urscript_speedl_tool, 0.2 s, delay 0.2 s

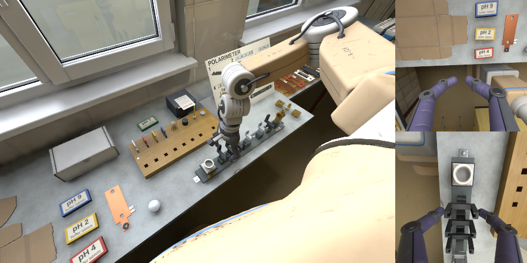R 102 555 347, 0 100 0, -57 0 82, 64, tips 0 -41 146, 0 40 147. L -417 404 -55, 1 100 -1, 82 0 58, 14, tips 0 16 146, 0 -15 147. Base. Head -35 51. Camera 652, 0 78 62, 100 0 0

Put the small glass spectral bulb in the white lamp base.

speedl(in_tool([0.002, 0.002, -0.053, 0.00, 0.00, 0.00]), a=5) # right
rq_move(107) # right
set_thumb([0.000, 0.000, 0.000]) # right
set_index([0.000, 0.000, 0.000]) # right
speedl(in_tool([0.000, 0.000, 0.000, 0.00, 0.00, 0.00]), a=5) # left
rq_move(226) # left
set_thumb([0.000, 0.000, 0.000]) # left
set_index([0.000, 0.000, 0.000]) # left
set_base([0.000, 0.000, 0.00])
set_head([0.00, 0.00])
